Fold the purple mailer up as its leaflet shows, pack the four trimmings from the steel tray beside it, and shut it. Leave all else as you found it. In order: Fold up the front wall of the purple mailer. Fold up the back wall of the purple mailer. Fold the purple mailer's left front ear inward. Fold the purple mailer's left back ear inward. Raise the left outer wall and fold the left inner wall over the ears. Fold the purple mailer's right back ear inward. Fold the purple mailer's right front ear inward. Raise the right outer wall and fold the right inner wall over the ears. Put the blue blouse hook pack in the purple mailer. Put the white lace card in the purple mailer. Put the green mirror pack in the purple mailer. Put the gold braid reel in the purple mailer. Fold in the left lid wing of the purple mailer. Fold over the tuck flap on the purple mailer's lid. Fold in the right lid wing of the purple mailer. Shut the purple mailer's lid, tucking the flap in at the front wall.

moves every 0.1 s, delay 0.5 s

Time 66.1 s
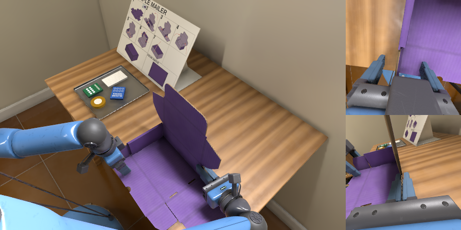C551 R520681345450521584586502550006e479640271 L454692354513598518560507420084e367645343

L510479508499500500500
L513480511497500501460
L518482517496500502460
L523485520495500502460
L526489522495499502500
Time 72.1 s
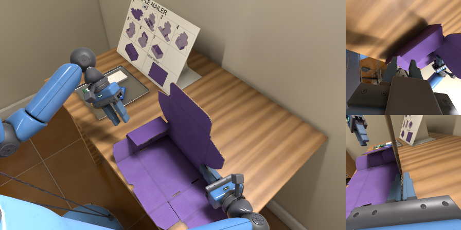C551 R523681345455522587589502546006e479639271 L454669379543581460589455505023e379645345

R499501500499488499500 L491508489493487503500
R499501500498488499500 L497504495497494501500
R499501500498491498500 L500501499
hold
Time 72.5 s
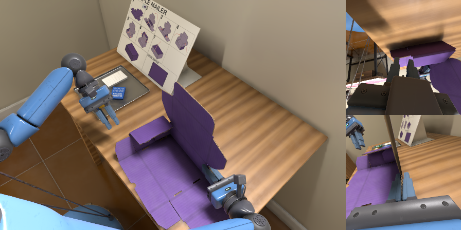C551 R524681345453521586588502548006e482638272 L446674374550574455581478555020e373645335

R500501500
hold
hold
L507512500499500500480
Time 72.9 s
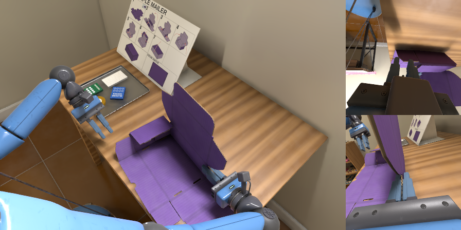C551 R524681344441521578580502560006e492633276 L443677371554572457574485566020e370644330

L514524499498500499500
L519524494498500499500
L521517489499499499500
L516504488
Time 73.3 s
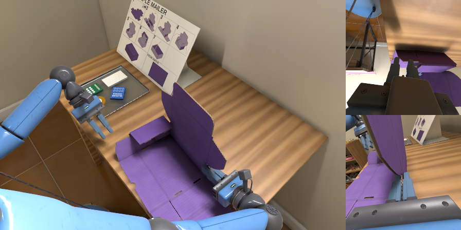C551 R524681344439521577578501562006e492633276 L443677371554572457574484565020e370644330

L510493489
L509490489
L509491488
L508493487
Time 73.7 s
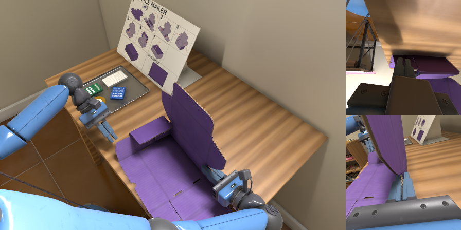C551 R524681344439521577578501562006e492633276 L450685369554571455574485566000e370644332

L506496488
L495503496500499499500
L482508503501497497500
L475508499502495495500
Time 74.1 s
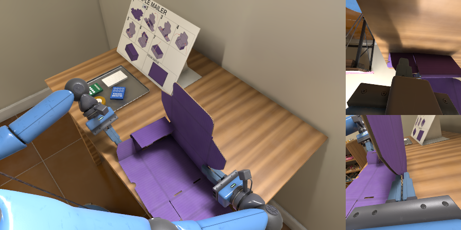C551 R524681344439521577579501562006e492633276 L455683364555571455573485566000e368644332

L475506490504494495500
L480504483504494495500
L486502482503495495500
L493500489502497497500
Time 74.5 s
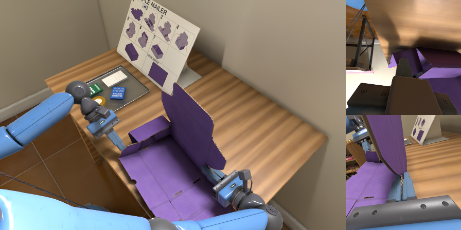C551 R524681344439521577579501562006e492633276 L455683361556570456572484567000e365643329

hold
hold
hold
L500500500
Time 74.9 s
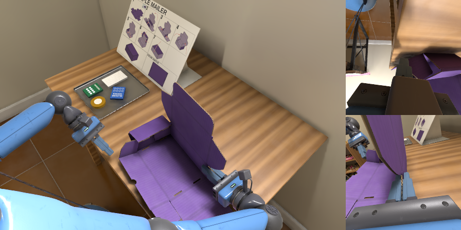C551 R524681344439521577579501562006e492633276 L444686355566567466564474572000e354637315

hold
L499500502500495502540
L497500505499488505540
L496501507498480507540
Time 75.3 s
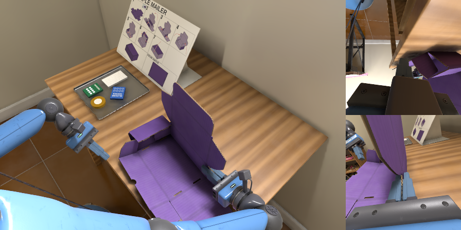C551 R524681344439521577579501562006e492633276 L444686354567567467563473573000e353637314

L497502507497474510540
L500502507497472511540
L503502506498473510540
L505504505498474510540
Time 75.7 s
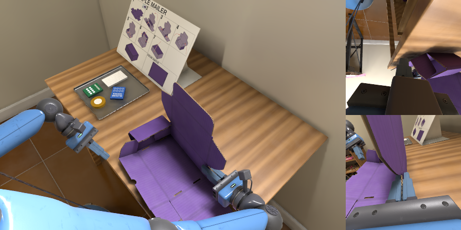C551 R524681344439521577579501562006e492633276 L443686355567569472557476578000e351636313

L510508505497475509536
L514511506498477508500
L516508507499485505500
L515503508499493502500
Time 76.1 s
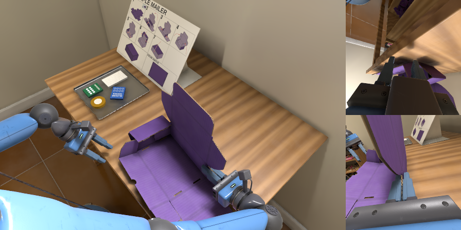C551 R524681344439521577579501562006e492633276 L443687358562579496524486596056e339633319

L512499508498497501500
L511496508498499500500
L509493506496499500500
L508490505494499499500
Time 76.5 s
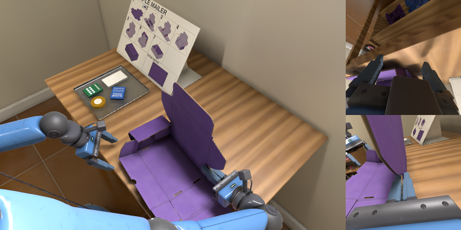C551 R524681344439521577579501562006e492633276 L449690361551585511495490599092e342637334

L509490506494500499500
L511492507495502500500
L511495507495504500500
L510497506496505500500
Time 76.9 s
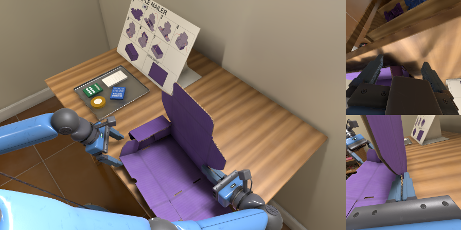C551 R524681344439521577579501562006e492633276 L454688364551586508492495600092e348640334

L506498503497504500500
L502499501
hold
hold
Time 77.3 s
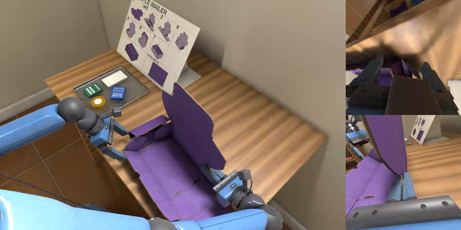C551 R524681344439521577579501562006e492633276 L458685367551586500495502600092e356642333

L504499502498504503487
L509497504496510506471
L514495505499513507500
L516493505504515506460
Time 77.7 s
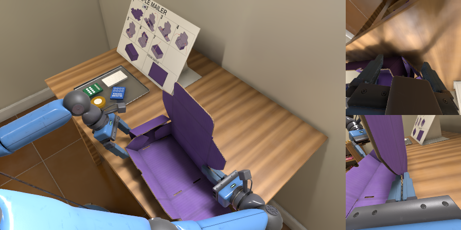C551 R524681344439521577579501562006e492633276 L460685367551586496499505600092e359643333

L513494503507519504500
L511496502507523501484
L508497502506525499500
R499501500498499499500 L507498502505525498497
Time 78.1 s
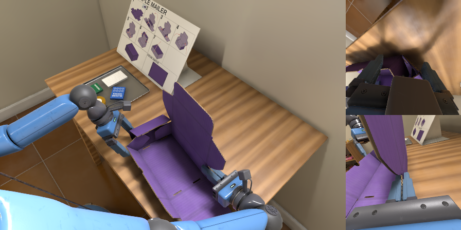C551 R524681344440521577579501562006e492633276 L464684369542590488514507599071e368645338

L505499501503521499500
L504499501501516499500
L503499499500509499500
L503499499
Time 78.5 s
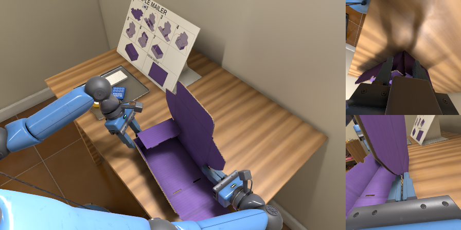C551 R524681344440521577579501561006e492633276 L468682370536592484543499590048e377645343

R497502501
L502500499499501499500
hold
hold
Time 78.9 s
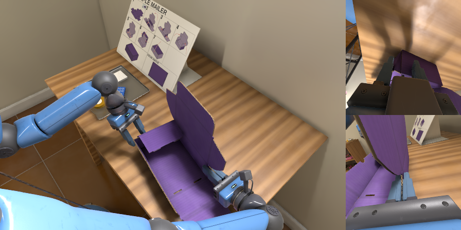C551 R525681344440521577579501561006e492633276 L469682371533592479563496578045e381645345

L502500501502496498505
L503501503504492496504
L504501503501494498500
L504499504498498500500
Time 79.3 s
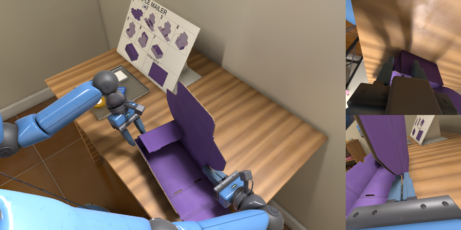C551 R525681344440521577579501561006e492633276 L469682371533592478564496577045e382645345

L504499503498500501500
hold
hold
hold
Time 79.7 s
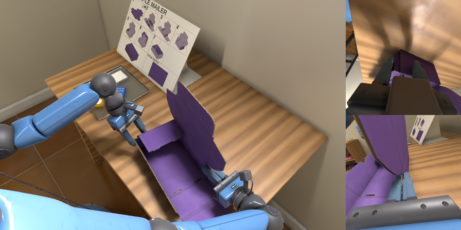C551 R524681344440521577579501561006e492633276 L469682371536592483558492581050e380645344

hold
hold
L501500502500503499497
L501500504501509499500
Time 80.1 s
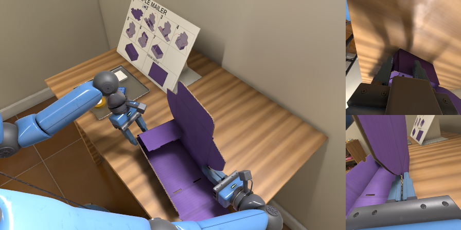C551 R524681344440521577579501561006e492633276 L470682372535592481558494581049e382645345

L502499506503518499500
L503499508504526500500
L504499508505528500503
L505499507506525498500
L508500506506513495500
L509500504505502492500
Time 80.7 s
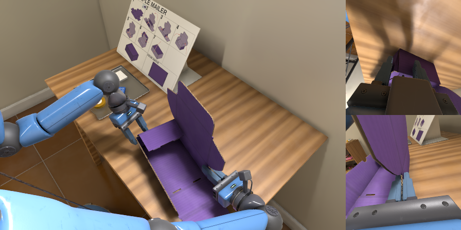C551 R524681344440521577579501561006e492633276 L470682374533592478570492571047e384645347

L506499502503499494500
hold
hold
hold
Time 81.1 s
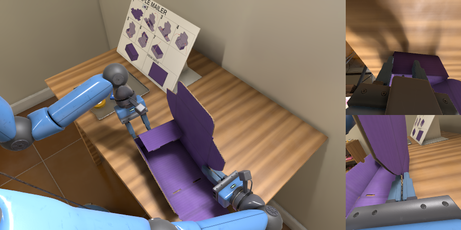C551 R524681344439521577579501562006e492633276 L473682377528593476589485544050e390644350

hold
hold
L502497501503497494507
L504492502508494488521
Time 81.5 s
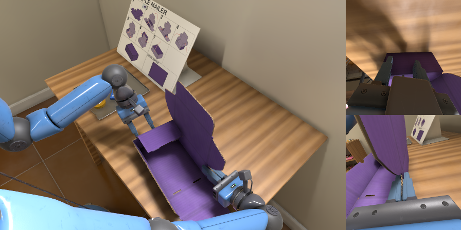C551 R524681344439521577579501562006e492633276 L474681378533592479587479544050e389645350

L507488502511497483500
L509486501512504480526
L509489499510515484500
L509495496509524491507
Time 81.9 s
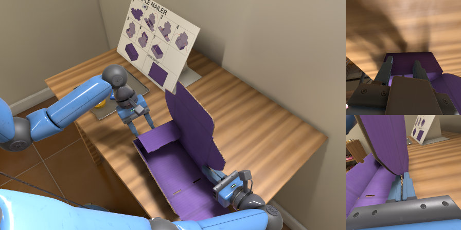C551 R524681344439521577579501562006e492633276 L475681378534592480587478545050e387645348

L509498495508528498500
L508500493508529503497
L508500493509529504500
L507500493510528503500
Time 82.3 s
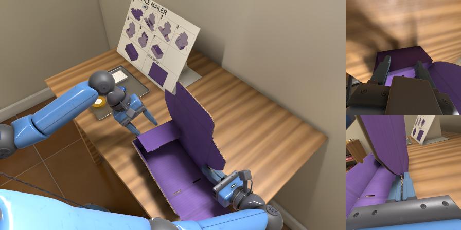C551 R524681344439521577579501562006e492633276 L478676378558581491579448533076e378645343

L506501493512527503500
L506502493514527503494
L505503494515526502500
L505504496515526502495
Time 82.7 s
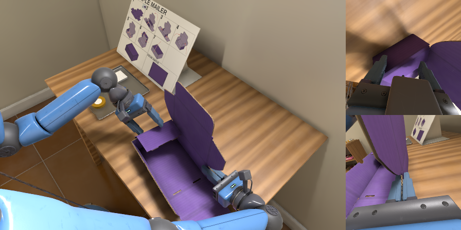C551 R524681344439521577579501562006e492633276 L481676376552583480584446495073e386645348

L504505497516525503500
L503506499517522505492
L501509501519516509500
L502513503520510510495
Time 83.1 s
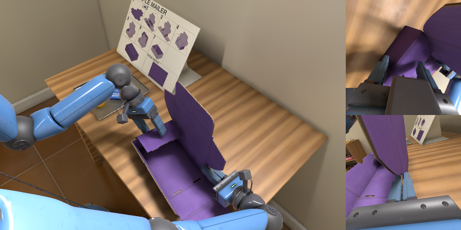C551 R524681344439521577579501562006e492633276 L484677373537590478572457446067e393644351

L498523505515504510500
L496534507508500509496
L495544508504498508500
L495551508502499507500
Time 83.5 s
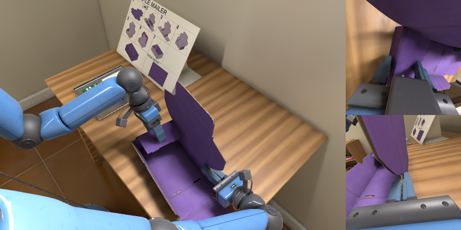C551 R524681344439521577579501562006e492633276 L486678372525596490553477418054e399643351

R503503504499500501500 L503502504500500500500
hold
hold
R499501501
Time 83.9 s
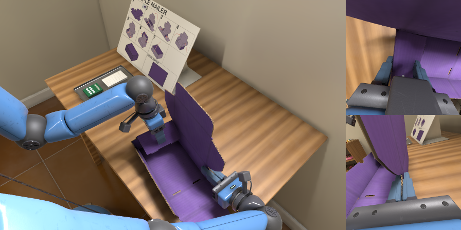C551 R523681344440521577579500561006e492632276 L486679372515599504549496413049e404641351

hold
L495508502501495500523
L488509504499488500500
L480510503497480501537
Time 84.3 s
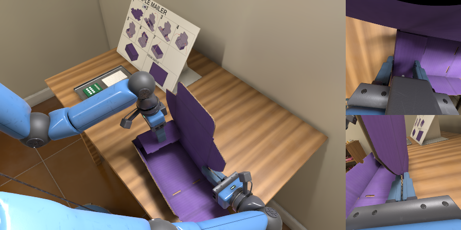C551 R524682344440521577579502561006e492633276 L487679373515599500549492413048e404642351

L474510498495474502500
L475508494495470502525
L479505491496469501500
L483504489496469501500
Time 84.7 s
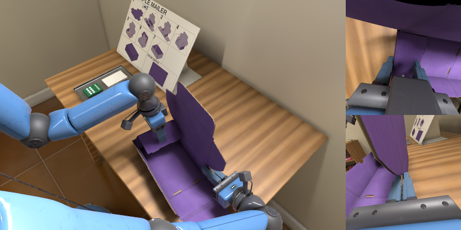C551 R524682344440521577579501561006e492633276 L486679373516599501553493415048e402642351

L486504488495469500500
L490505487495469499500
L494505487495469499500
L497505489496472498497
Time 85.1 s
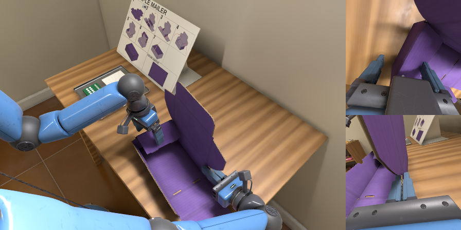C551 R524682345440520577579502561006e492633276 L477680372516599500581487443092e394644348

L498505492497478498500
L498505495498486499500
L498504499499493501500
hold
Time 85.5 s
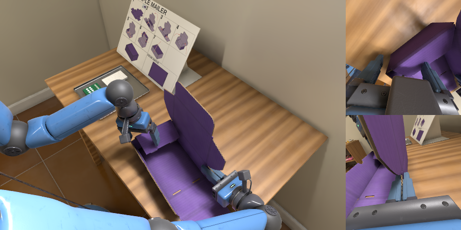C551 R523682345440521577579502561006e492633276 L473680366521598501598480492092e387645346

hold
hold
hold
L500502501498497505487
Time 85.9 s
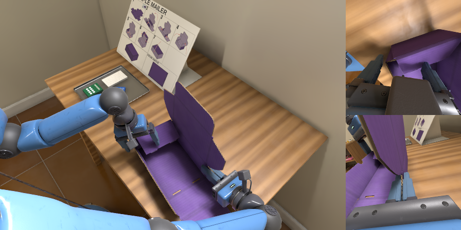C551 R523682345440521577579502561006e492633276 L474681363525597503596475512090e384645345

L503500501496495508478
L503501501497494509500
L504502501499494511495
L505504502499496510500
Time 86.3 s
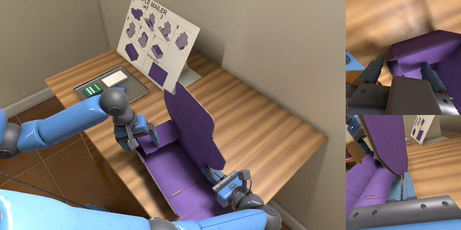C551 R524682345440521577579502561006e492633276 L474681363524597503596476513090e385645345

L504507502499498507500
hold
L501507501
hold
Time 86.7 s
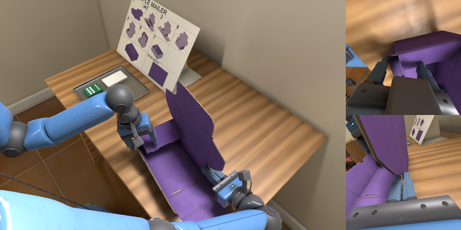C551 R524682344441521578580501561006e492633276 L475679363515599502597484518065e393644346

hold
L501503502499500499500
L501500502500500496500
L502500503
